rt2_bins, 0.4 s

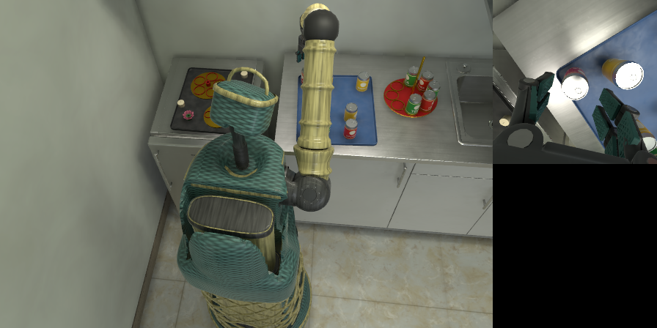R 823 -116 136, 0 0 -100, -64 -77 0, 72. Base. Camera -691 -262 1602, 52 18 -83, 21 -98 -8

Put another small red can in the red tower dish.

0 127 128 113 128 128 128 91 128 128 128
